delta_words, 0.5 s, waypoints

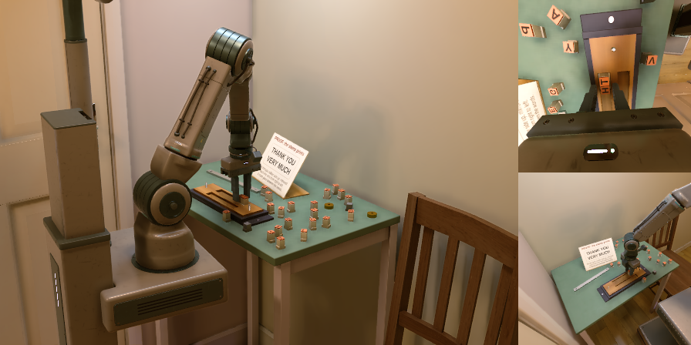R -55 799 2003, 0 100 -1, -80 0 -60, 28. Base. Camera 843, 0 34 94, 100 0 0

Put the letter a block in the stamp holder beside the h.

R right 4 up 20 near 3 ccw 1 B500500500
